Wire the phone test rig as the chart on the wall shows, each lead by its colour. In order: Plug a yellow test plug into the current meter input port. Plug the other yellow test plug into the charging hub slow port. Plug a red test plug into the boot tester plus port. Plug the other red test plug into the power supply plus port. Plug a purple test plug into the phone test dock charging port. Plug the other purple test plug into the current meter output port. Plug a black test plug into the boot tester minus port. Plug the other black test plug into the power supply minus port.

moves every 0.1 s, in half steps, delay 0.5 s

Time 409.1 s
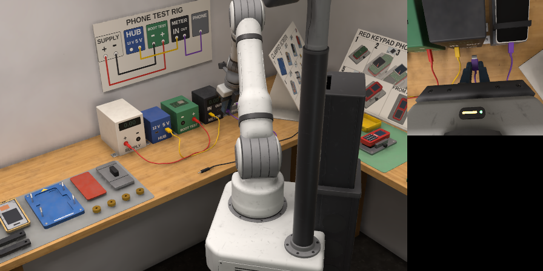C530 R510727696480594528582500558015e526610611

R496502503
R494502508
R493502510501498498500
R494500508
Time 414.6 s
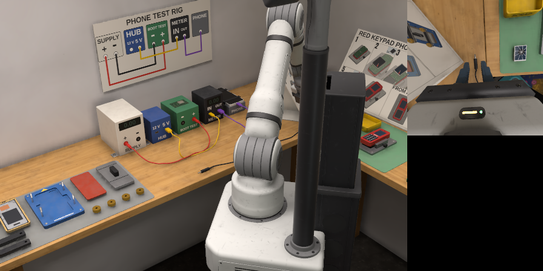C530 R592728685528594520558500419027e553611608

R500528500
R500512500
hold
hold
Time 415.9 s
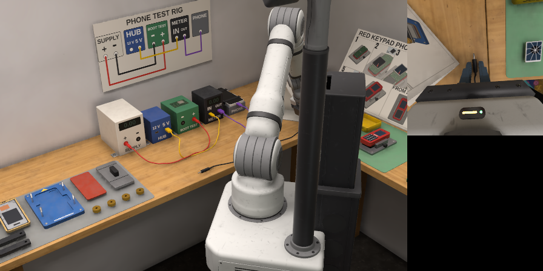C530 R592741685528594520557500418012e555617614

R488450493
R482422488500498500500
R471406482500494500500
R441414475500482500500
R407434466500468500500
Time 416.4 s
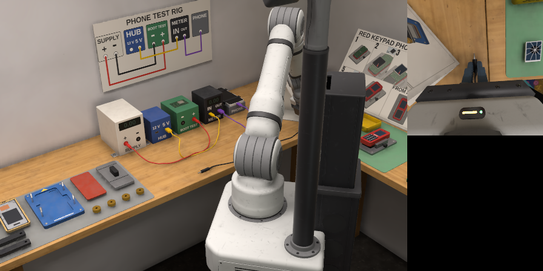C530 R592740685528594519557500418009e554617613

R385454461500456500500
R378466462500450500500
R371484470499446502500
R364500479499444502500
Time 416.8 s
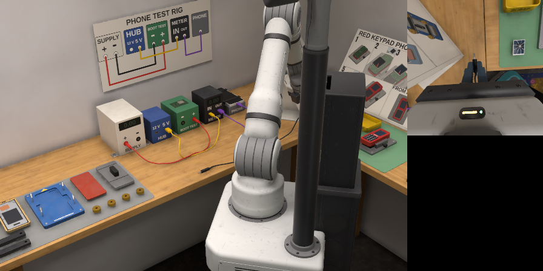C530 R587724682528594521560500420009e550608606

R362510488499442502500
R361512489500442500500
R361514489499440502500
R361514489499440502500
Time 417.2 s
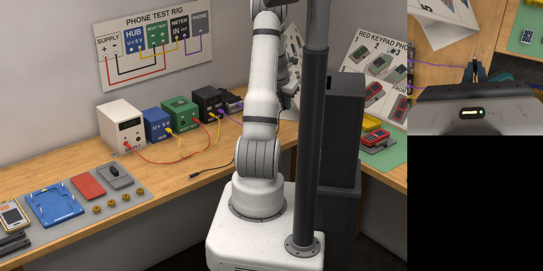C530 R563714674521593529582500443009e540597592

R361514489499440502500
R359514488500442500500
R359514488500442500500
R361514489499442502500
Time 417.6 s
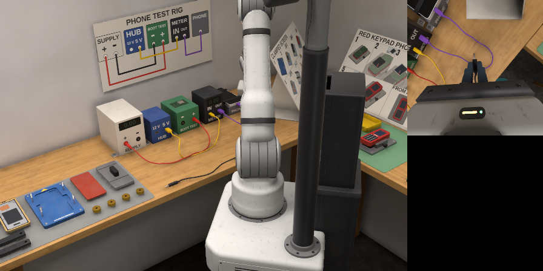C530 R535716672508594534598499480009e531593588

R372518493499446502500
R390524498499454502500
R419536511499470502500
R447546524499486502500
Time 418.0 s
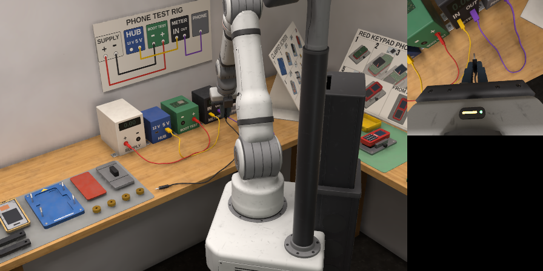C530 R506719669493594534598499522009e522594588

R468546526500494500500
R482534522
R492518511502500501500
hold
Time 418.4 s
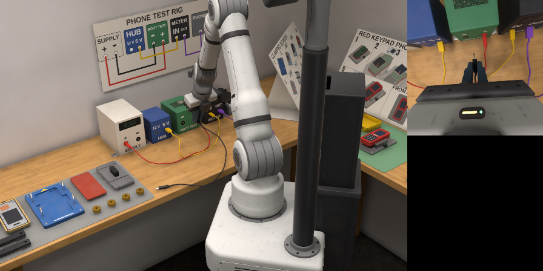C530 R481723668482594529584499555009e513597592

hold
hold
R497498505
R496496512
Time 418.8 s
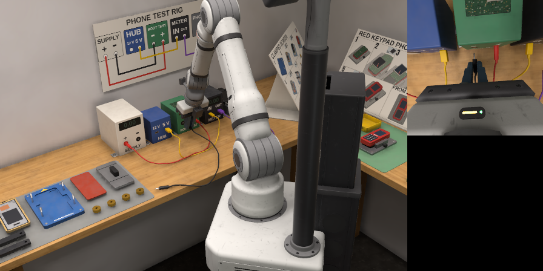C530 R475731673481594528581500558009e507604600

R493496512
R494498511
R492500511
R491500513
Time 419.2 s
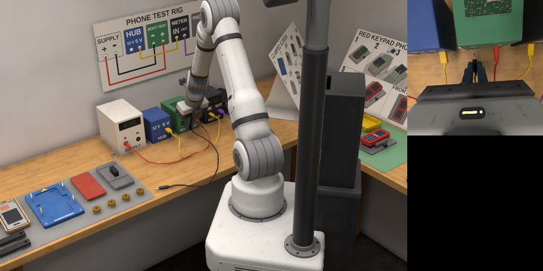C530 R475731673480594528582500558009e507604601

R493498510
hold
R498500504
hold
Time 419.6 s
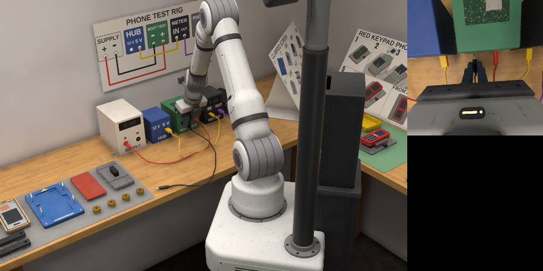C530 R474731675480594528582500558009e507605601

R498500504
R495500509
R490500515502500501500
R487500520504500502500
R483500523
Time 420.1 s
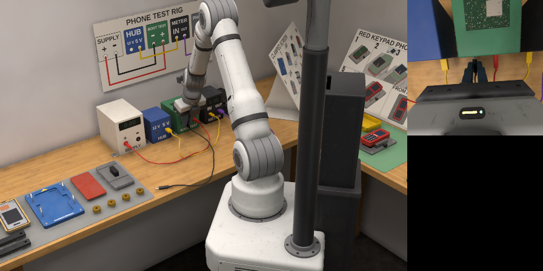C530 R473731676480594528582500558009e506606602

R488500518
hold
R493500510
R498500504504500502500
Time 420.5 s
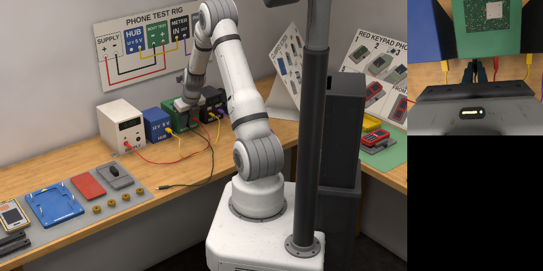C530 R472731677480594528581500558009e506607603

R500500500
R501498498
hold
hold
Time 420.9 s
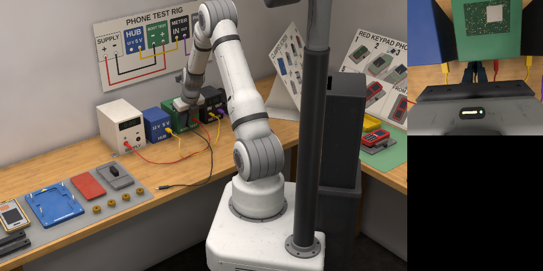C530 R472731678481594527582500558009e505607604

R501498498500500500522
hold
hold
hold
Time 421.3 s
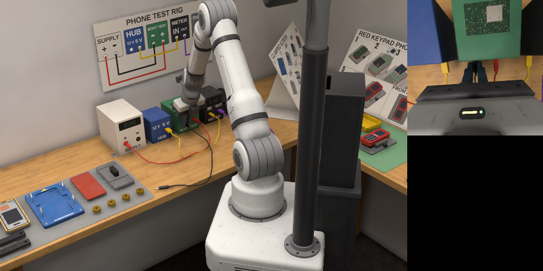C530 R472731678480594528582500558009e506607603

hold
hold
R503488495496500498500
R508468489493500496500
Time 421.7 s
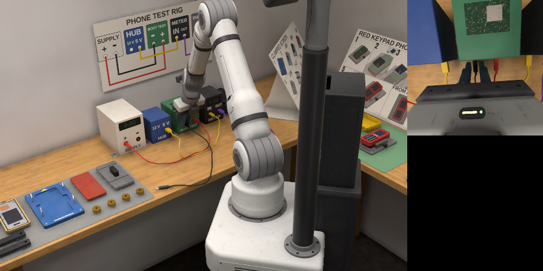C530 R472731678480594529582500558022e506607603

R510450469491492495500
R504442441489480494500
R493454410488464496500
R482478389488450498500
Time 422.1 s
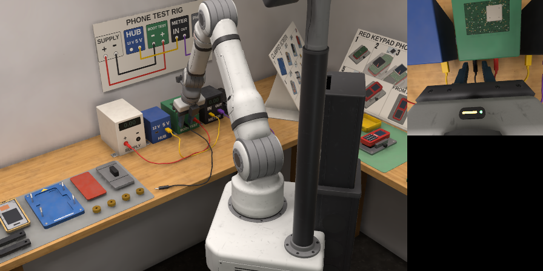C530 R472731677480594528582500558031e506606603

R477498377489442499500
R473504372491438500500
R474504370492438502500
R475504373494438503500
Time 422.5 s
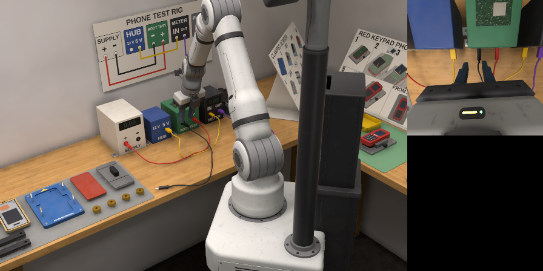C530 R473720669481596520576501565031e508601596

R475504373495438504500
R475502373497436505500
R475502373498436508500
R476502374500438509500
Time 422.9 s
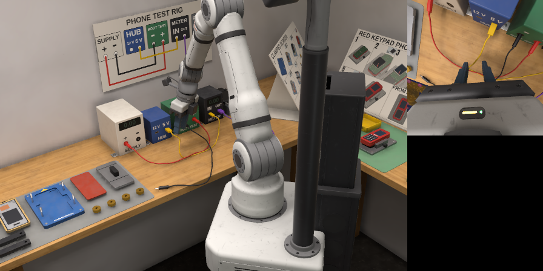C530 R468720643477597505543505590031e509594585

R478508380502442510500
R479518391503446511500
R481530420503458511500
R489540458506476510500
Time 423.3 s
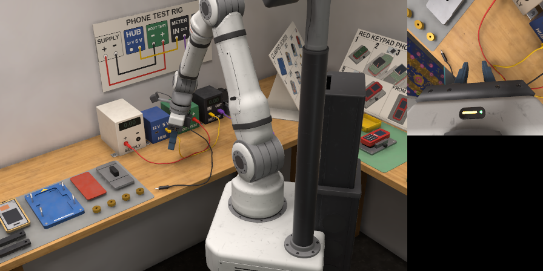C530 R463720617474596492499508600031e508590575

R496538486505492507500
hold
R502504501501500503500
hold
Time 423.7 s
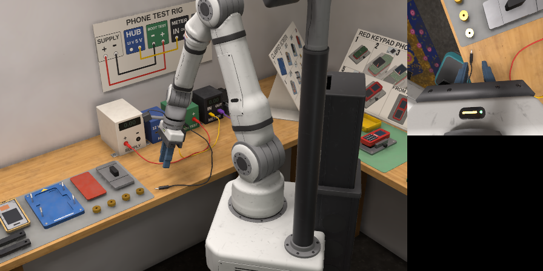C530 R458723593473595483460504591031e507588567

hold
hold
R500516500
R500534500
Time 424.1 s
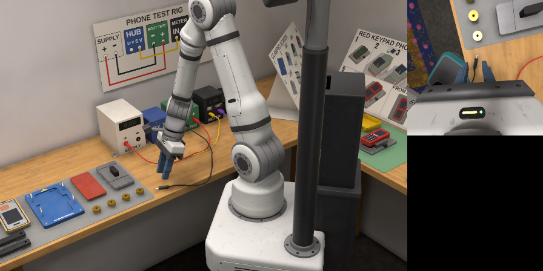C530 R457729590470594484454500589031e502590570

R497548501
R497550501
R500540500
R502526501
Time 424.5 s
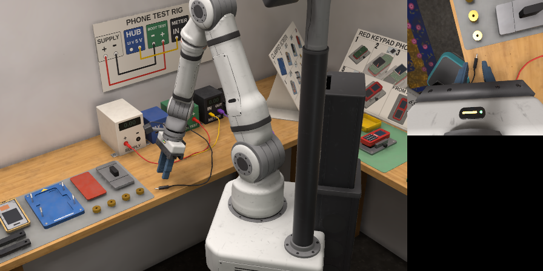C530 R457729590469594484454499589031e503590570

R502512501
hold
hold
hold
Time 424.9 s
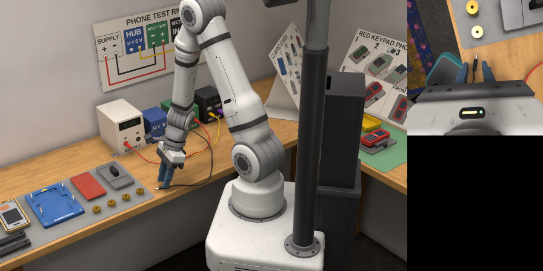C530 R456738590469594484454500589031e496595577

R500500500500500500469
hold
hold
hold
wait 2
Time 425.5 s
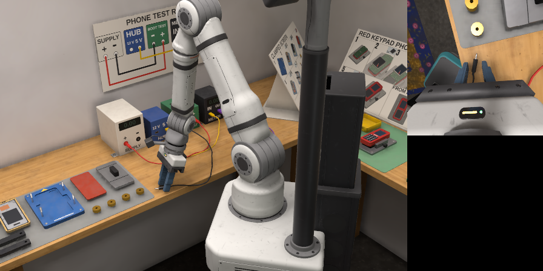C530 R457741590469594484454499589031e493597580

R503488499497500496500
R506468501495500493500
R510452503490500488500
R515448501486500479500
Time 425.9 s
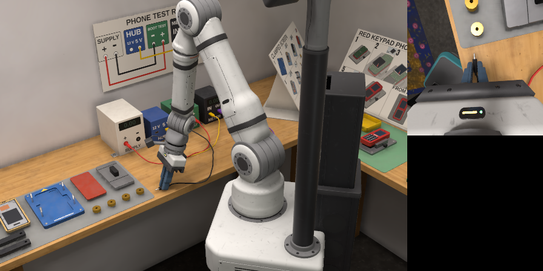C530 R456741591469594484454499589010e493597580

R519450503481500472500
R520452501480500469500
R514452516481512467500
R501454537487530466500
